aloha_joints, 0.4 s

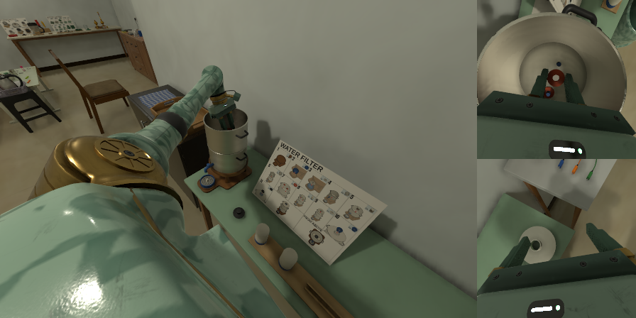R joints -22 39 23 129 49 -102 -97, 336 -511 248, 42 -43 -80, -71 -70 1, 110. L joints 47 55 -6 50 109 -131 124, 453 590 294, 10 -30 -95, -98 -19 -4, 33. Torso joints 410. Base. Head 52 44. Camera 93 65 730, 44 56 -70, 79 -62 0
[0.815, 0.956, -0.108, 0.878, 1.908, -2.286, 2.156, 0.30, -0.379, 0.687, 0.401, 2.245, 0.854, -1.788, -1.687, 1.00, 0.410, 0.000, 0.000, 0.000, 0.905, 0.776]

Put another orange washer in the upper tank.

[0.806, 0.915, -0.113, 0.780, 1.802, -2.192, 2.026, 0.21, -0.378, 0.687, 0.401, 2.245, 0.854, -1.788, -1.687, 1.00, 0.410, 0.000, 0.000, 0.000, 0.904, 0.777]
